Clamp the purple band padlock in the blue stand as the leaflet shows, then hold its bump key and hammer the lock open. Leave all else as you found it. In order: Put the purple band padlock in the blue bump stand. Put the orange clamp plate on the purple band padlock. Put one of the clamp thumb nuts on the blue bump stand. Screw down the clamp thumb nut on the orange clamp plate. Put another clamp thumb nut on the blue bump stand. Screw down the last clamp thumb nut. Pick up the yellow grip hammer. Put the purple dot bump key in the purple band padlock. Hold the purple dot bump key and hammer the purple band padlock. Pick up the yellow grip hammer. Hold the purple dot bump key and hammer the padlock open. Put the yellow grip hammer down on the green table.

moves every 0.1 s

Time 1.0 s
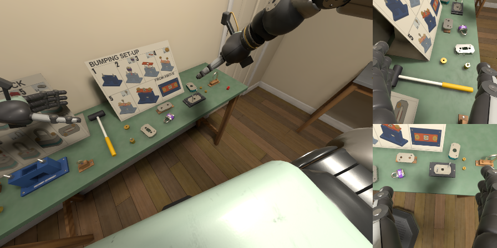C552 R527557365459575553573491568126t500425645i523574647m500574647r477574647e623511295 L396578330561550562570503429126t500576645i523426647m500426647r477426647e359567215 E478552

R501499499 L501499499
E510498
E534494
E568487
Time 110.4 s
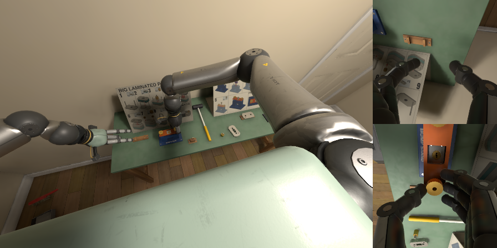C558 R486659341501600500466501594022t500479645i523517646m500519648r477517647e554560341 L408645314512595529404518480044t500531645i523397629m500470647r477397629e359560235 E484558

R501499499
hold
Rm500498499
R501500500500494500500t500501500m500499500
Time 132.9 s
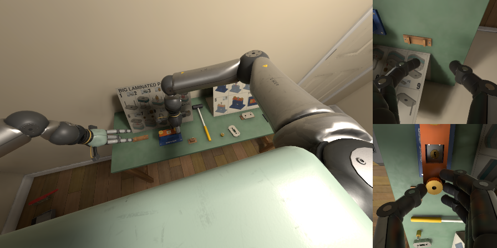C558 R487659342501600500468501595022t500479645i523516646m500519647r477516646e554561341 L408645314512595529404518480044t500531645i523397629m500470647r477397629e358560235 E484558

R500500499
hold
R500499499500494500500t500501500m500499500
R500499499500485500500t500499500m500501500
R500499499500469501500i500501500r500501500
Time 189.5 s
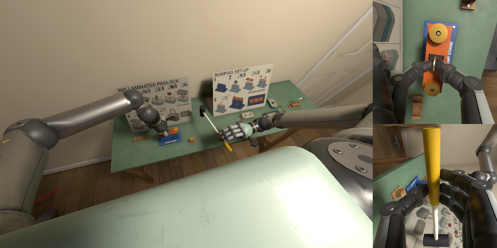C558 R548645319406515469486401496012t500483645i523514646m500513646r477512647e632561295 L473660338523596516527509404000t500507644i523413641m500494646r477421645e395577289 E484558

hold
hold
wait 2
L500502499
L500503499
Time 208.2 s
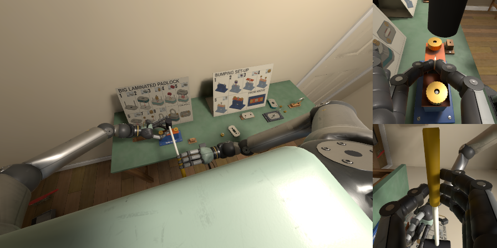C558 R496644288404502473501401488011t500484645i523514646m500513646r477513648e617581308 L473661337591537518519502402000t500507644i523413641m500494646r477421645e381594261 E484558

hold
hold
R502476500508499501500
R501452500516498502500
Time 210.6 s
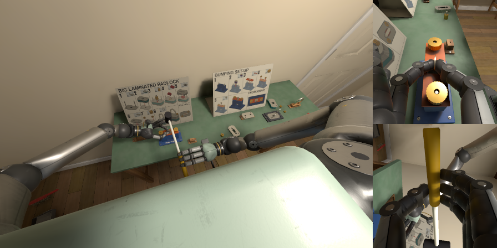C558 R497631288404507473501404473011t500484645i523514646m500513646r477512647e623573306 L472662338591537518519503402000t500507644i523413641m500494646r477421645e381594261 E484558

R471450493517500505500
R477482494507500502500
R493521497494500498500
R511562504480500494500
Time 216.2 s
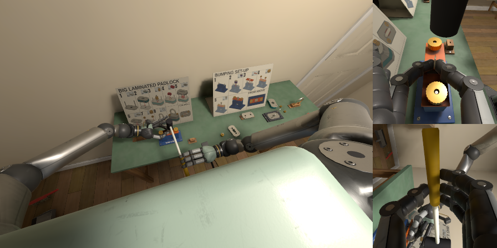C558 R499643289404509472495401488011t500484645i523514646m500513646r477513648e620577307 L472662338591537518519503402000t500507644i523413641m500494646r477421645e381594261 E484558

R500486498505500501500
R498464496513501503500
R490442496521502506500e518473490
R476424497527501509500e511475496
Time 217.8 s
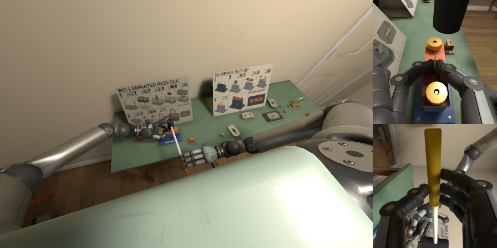C558 R499643288404510474493401487011t500484645i523515646m500513646r477512647e622576305 L473662338591537518519502402000t500507644i523413641m500494646r477421645e381595261 E484558

hold
hold
hold
hold
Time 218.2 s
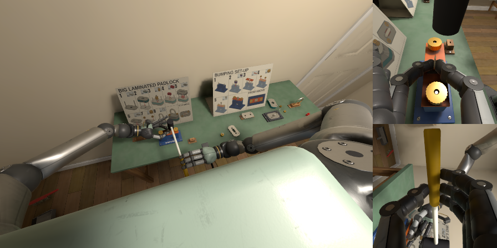C558 R499643288404510474493401487011t500484645i523515646m500513646r477512647e621577306 L472662338591537518519503402000t500507644i523413641m500494646r477421645e381594261 E484558

R500476501509499502500
R497451501519499505500
R483432499525499508500
R471434497523499508500
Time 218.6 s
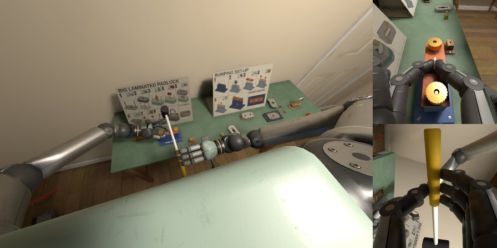C558 R494621288404509475502408460011t500484645i523514646m500513646r477513647e626569303 L472662338591537518519503402000t500507644i523413641m500494646r477421645e381595262 E484558

R480488495504500502500
R496551496483500495500e479526517
R511588503472500491500t500522489i500491496r500488495e473536516
R519596511469500489500e472540510
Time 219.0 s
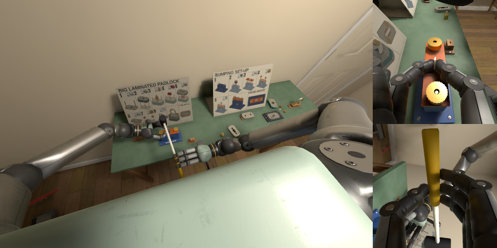C558 R494644289404511472493401485011t500484645i523514646m500513646r477513647e619577308 L473662338591537518519503402000t500507644i523413641m500494646r477421645e381595261 E484558

R522596513469500489500e472543504
R523529506491500496500e500506497
R526448498517501504500i500498500r500478492e536456485
R522413493527501508500
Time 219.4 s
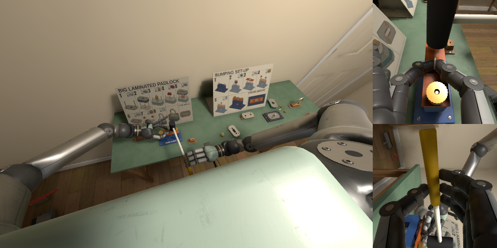C558 R504645291404511473492401486011t500484645i523515647m500513646r477512647e620578306 L473661337591537518519502402000t500507644i523413641m500494646r477421645e381594261 E484558

R500452491515500505500i500492497r500487495
R479506492498500500500t500522490i500487495r500492497
R479519496493500499500
R491507499
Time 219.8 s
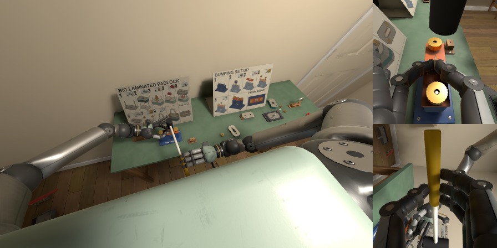C558 R499643289404510473493401485011t500484645i523515646m500513646r477512647e622576305 L473661337591537518518502402000t500507644i523413641m500494646r477421645e381594261 E484558

hold
R502499498501500500500
R501495498502500500500
R499476497509500503500
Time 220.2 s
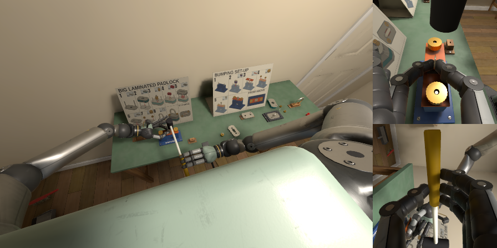C558 R499641288404511473494402483011t500484645i523515646m500513646r477512647e622576306 L472661338591537518519503402000t500507644i523413641m500494646r477421645e381594261 E484558

R496453496517501506500
R484435496522501508500e513476493
R474434496522500508500e504483502
R482488496505500502500e490505511
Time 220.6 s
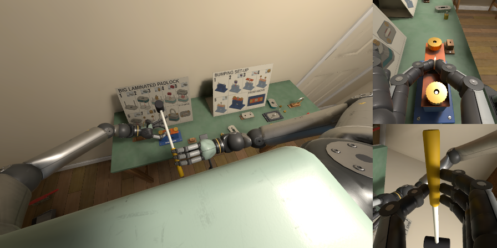C558 R492617287403508477503410456011t500484645i523514646m500513646r477513647e626567303 L472661338591537518519503402000t500507644i523413641m500494646r477421645e381594262 E484558

R497552496483500495500
R510587502471500491500i500491496r500488495
R517599510468500489500
R520595513469500489500e471543505
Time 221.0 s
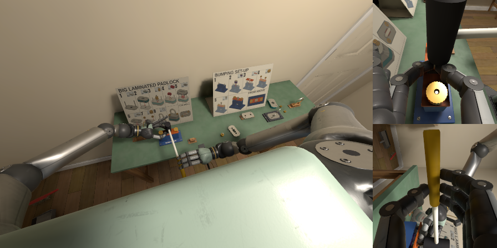C558 R496655290405511472490401497011t500484645i523512645m500513646r477515647e617582308 L472662338591537518519503402000t500507644i523413641m500494646r477421645e381594261 E484558

R522524506492500497500i500489496r500490496e499503499
R524443498519501505500i500498500r500479493e536454486
R518414493528501508500e546440476
R498458491513500504500i500491497r500489496e516478491
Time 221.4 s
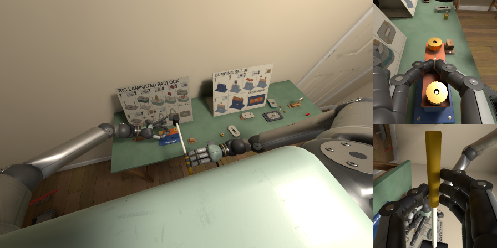C558 R504638289404510475495403478011t500483645i523515647m500513646r477512647e625572303 L472662338591537518519503402000t500507644i523413641m500494646r477421645e381595261 E484558

R481509492497500499500i500488495r500492497e485516512
R482519497494500499500
R493506500498500500500
hold
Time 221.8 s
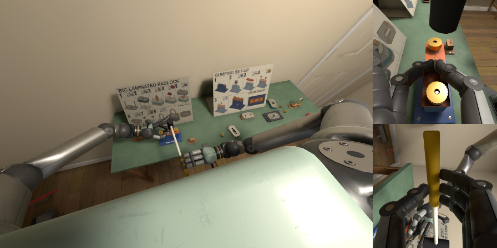C558 R499644288404510474494401484011t500483645i523514646m500513646r477512647e621577306 L473662337591537518518502402000t500507644i523413641m500494646r477421645e381595261 E484558

hold
hold
L499500499500499500500
L500500498500494500500
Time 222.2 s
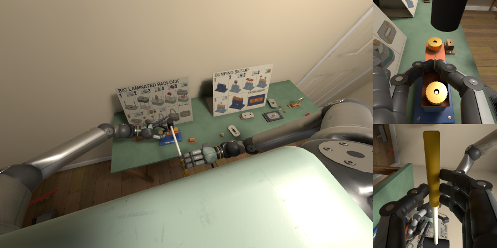C558 R499643288404510474494401484011t500483645i523514646m500513646r477512647e621576306 L472662338591537520520503402000t500507644i523413641m500494646r477421645e381595261 E484558

L500499497500489500500
L500498498500491500500
L499496499
L500495499
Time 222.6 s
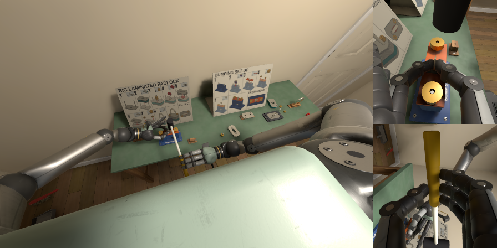C558 R499643288404510474494401484011t500483645i523514646m500513646r477512647e621576306 L472661337588538528530502405000t500507644i523413641m500494646r477421645e379597255 E484558

L500494499
L499494499
hold
hold
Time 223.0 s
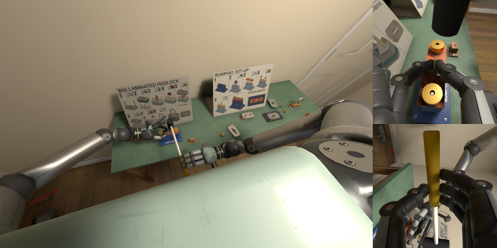C558 R499643288404510474494401484011t500483645i523514646m500513646r477512647e621576306 L473660337588537529530503405000t500507644i523413641m500494646r477421645e378596255 E484558

hold
L500502499
L500503499
hold
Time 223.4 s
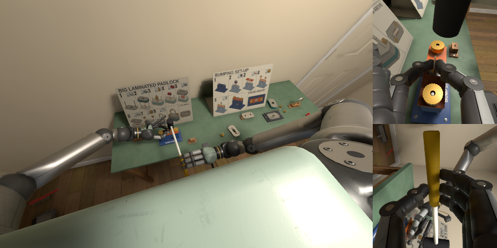C558 R499643288404510474494401484011t500483645i523514646m500513646r477512647e621576306 L473660338588537529530503405000t500507644i523413641m500494646r477421645e378596255 E484558

hold
L500503499t500489495i500499499m500517492
Lt500501500i500499500m500501500
Lm500499500
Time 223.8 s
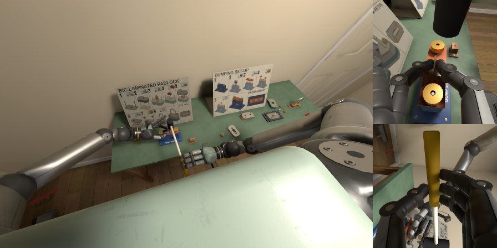C558 R499643288404510474494401484011t500483645i523514646m500513646r477512647e621576306 L472660338588537529530503405000t500509645i523414642m500493647r477421645e379596255 E484558

L500503498i500499499
Lt500500499m500500499
Lt500501499m500499499
Lt500505500i500498499m500496500r500498499
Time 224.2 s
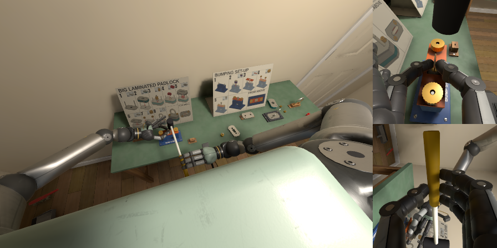C558 R499643288404510474494401484011t500483645i523514646m500513646r477512647e621576306 L473661337588537528530503405001t500510644i523413641m500491646r477421645e379597255 E484558

Lt500507500i500492495m500493500r500488493
Li500489492m500495500r500483490
Lt500503500i500492494m500497500r500484489
Li500493495r500490492
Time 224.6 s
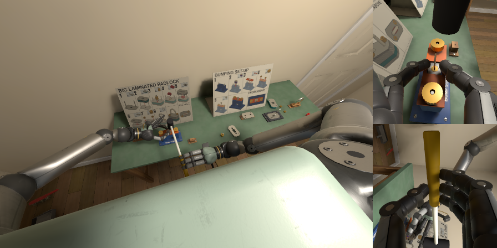C558 R499643288404510474494401484011t500483645i523514646m500513646r477512647e621576306 L473661337588537528530502405012t500516644i523403634m500486646r477404635e379597255 E484558

Li500494495
L500500499r500494494
L500501499i500497497r500493494
hold
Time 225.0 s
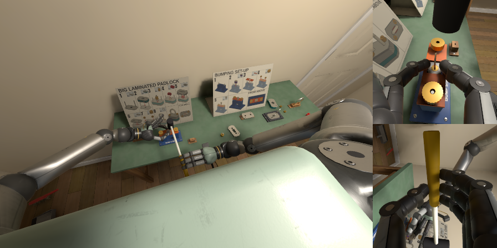C558 R499643288404510474494401484011t500483645i523514646m500513646r477512647e621576306 L473661337588537528530503405012t500516644i523399631m500486646r477402634e379597255 E484558

hold
R493476498508499503500 Li500497497
R485448497517499506500 Lt500500501i500497497r500496496
R476418500527499509500
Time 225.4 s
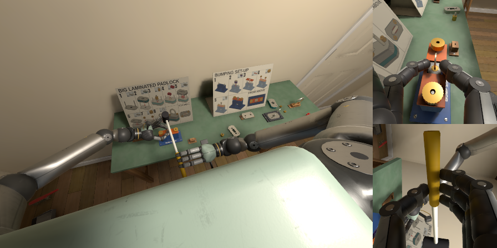C558 R495629287404509475499405468011t500483645i523514646m500513646r477512647e623572305 L472661337588537528530502405012t500516645i523401632m500486646r477400632e379597255 E484558

R471409502530500510500e509473499
R482468496511500504500 Li500497498
R499546492486500496500
R512594499469500490500i500492497r500488495e476538514 L500500500i500497497
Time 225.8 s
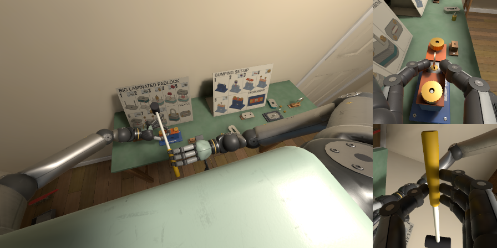C558 R490626287404509475501406465011t500483645i523513646m500513646r477513647e623570307 L473661338588537528530502405012t500516645i523399631m500486646r477401632e379597255 E484558

R520609506463500488500e471545511
R522585507472500491500e479535504 Lt500500499
R522500502501500500500i500489496r500491496e512489492
R521422498526501508500i500493497r500487495e544445476
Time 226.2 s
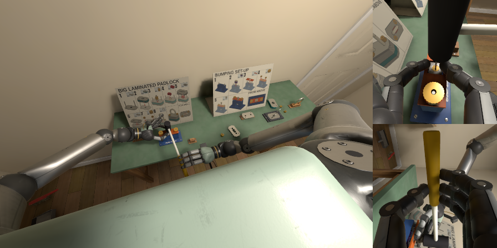C558 R499642289404509473495401484011t500483645i523515646m500513646r477511646e618580307 L473661337588537528530502405013t500516645i523398629m500486646r477401632e379597254 E484558

R508437494i500490497r500491497
R489512491496500498500
R482541495487499496500
R489523500493499498500
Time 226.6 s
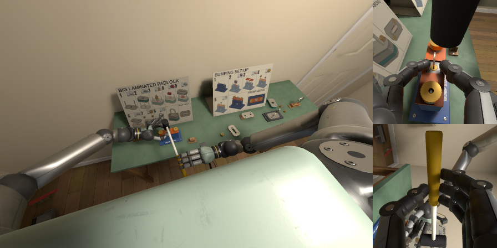C558 R496643288404510473495401485011t500483645i523515647m500513646r477511646e620577307 L472661337588537528530502405013t500517645i523398629m500486646r477401632e379597255 E484558

Ri500488495r500494497
Lt500498500
Lt500497500
Lt500497500
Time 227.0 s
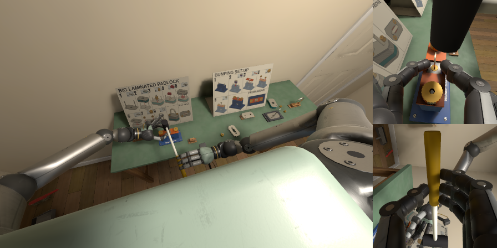C558 R496643287404510473494401485011t500483645i523514646m500513646r477511646e619578308 L472661337588537528530503405013t500517645i523398629m500486646r477401632e379597255 E484558

R500494500502501501500
R501474500509503504500
R498449500519505508500 Lt500497499
R485419501529504511500e517471490
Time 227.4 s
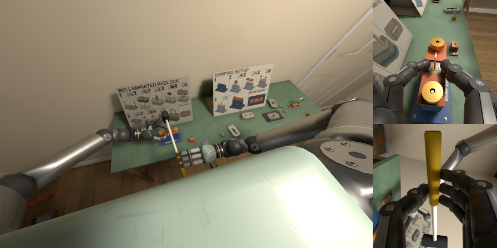C558 R495628288402507479500406467011t500483645i523514646m500513646r477511646e624573304 L472661337588537528530502405013t500517646i523398629m500486646r477401632e379597255 E484558

R476416501529501510500e508475499
R484479496507500503500e494500508 Lt500497499
R499553494483500495500e483526512
R513595500469500490500e476539512 Lt500500499
